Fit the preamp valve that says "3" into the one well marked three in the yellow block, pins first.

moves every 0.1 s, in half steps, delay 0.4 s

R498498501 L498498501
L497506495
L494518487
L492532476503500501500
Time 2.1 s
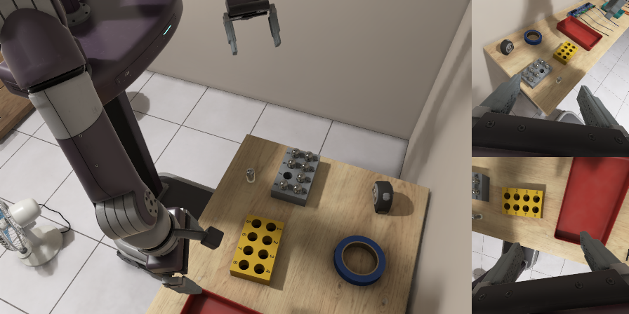C552 R467667324523597511502511401094e430558355 L498648446517561422402500478094e475545492

L488546465506500501500
L484558456506500501500
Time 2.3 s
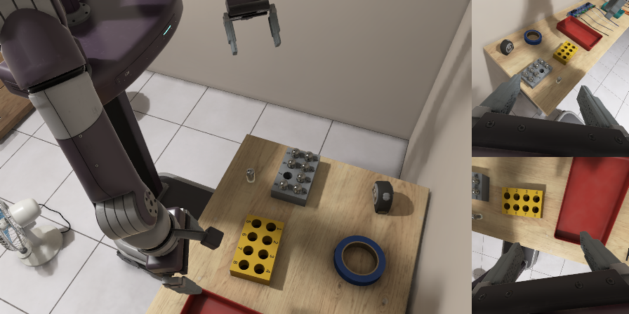C552 R467667324523597511502511401094e430558355 L498648446517561423402500478094e475545492

L483568449507502500489
L482574445507502500500
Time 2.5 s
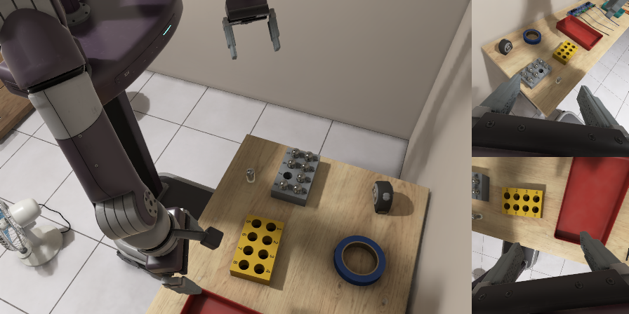C552 R467667324523597511502511401094e430558355 L497651444517561423402500478094e476546491

L484574444507500500491
L485576446507500500500
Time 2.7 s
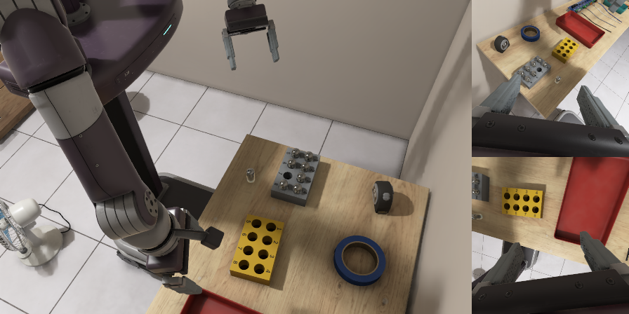C552 R467667324523597511502511401094e430558355 L496657440516563424402499478094e479550487

L485576446507500500490
L485576446507500500500
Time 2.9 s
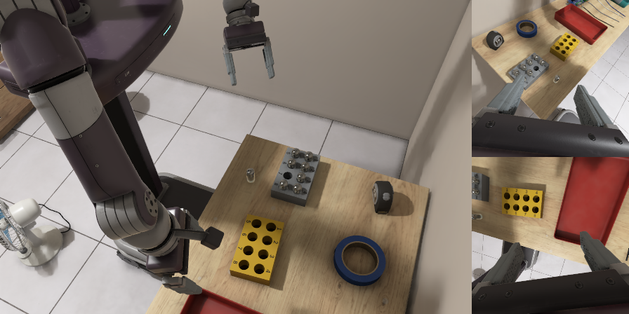C552 R467667324523597511502511401094e430558355 L494665434515565426402500479083e481556481

L486576447507500500493
L489574452507500503500
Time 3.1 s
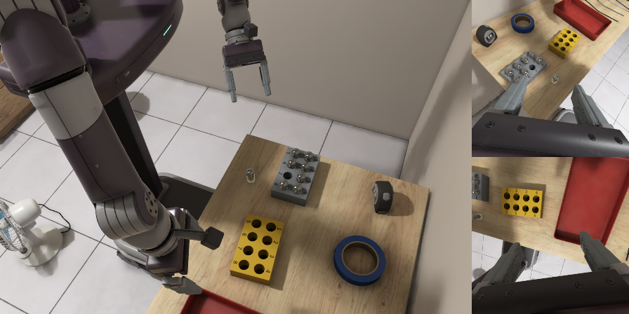C552 R467667324523597511502511401094e430558355 L493673427515567427402500480074e483563473

L494568459506500501500
L496558467504500500500
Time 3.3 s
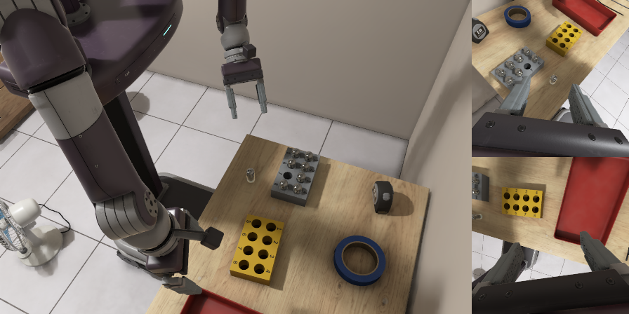C552 R467667324523597511502511401094e430558355 L491682421515569429402500480064e483571465

L497548476504500500500
L498534482
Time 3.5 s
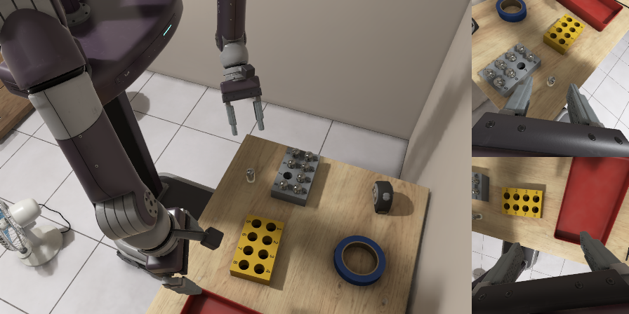C552 R467667324523597511502511401094e430558355 L490690415514571431402500480057e482578458

L500522488503500501500
Re503502498 L500512496e465516527
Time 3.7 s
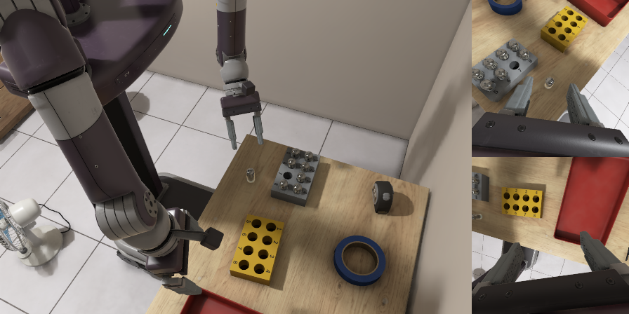C552 R467667324523597511502511401094e430558355 L489698411513572432402500480057e481585453

L500504500
hold
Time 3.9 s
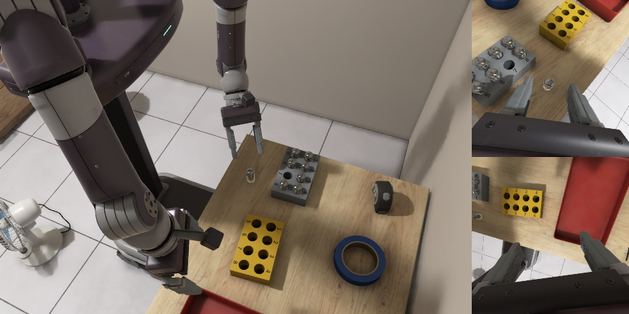C552 R467667324523597511502511401094e430558355 L489703408513573433402500481057e480590450

hold
hold
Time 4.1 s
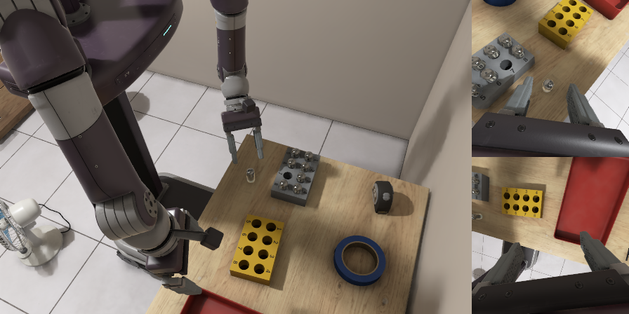C552 R467667324523597511502511401094e430558355 L489705407513574434402500481057e480592448

hold
L499498503
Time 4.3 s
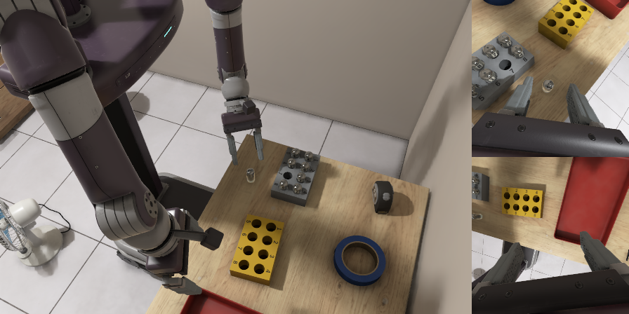C552 R467667324523597511502511401094e430558355 L489705407513574434402500481057e475594452

hold
L499496506
